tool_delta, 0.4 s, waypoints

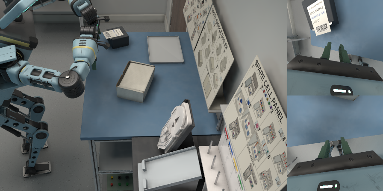R -227 1168 1358, 6 100 1, 13 0 -99, 36. L -232 1184 1652, 17 92 34, -7 36 -93, 26. Base. Camera 1318, 2 72 70, 100 -3 0

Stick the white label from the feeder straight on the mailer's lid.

R583561495498507519500 L486473509534532538500 B500500500
